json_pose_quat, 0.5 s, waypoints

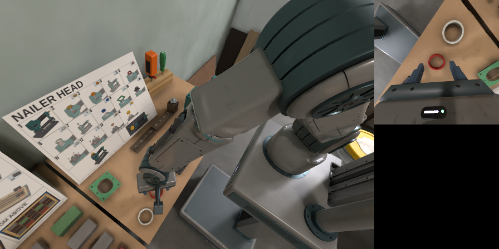R 356 323 38, -1 0 -100, 66 75 -1, 66. Base. Camera 253 453 650, 24 -56 -79, -81 -57 16
{"arm": {"position": [0.356, 0.323, 0.038], "rotation": [0.002, -0.353, -0.935, 0.002], "gripper": 0.066}, "base": [0.000, 0.000, 0.000]}

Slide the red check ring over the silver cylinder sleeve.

{"arm": {"position": [0.356, 0.324, 0.021]}}
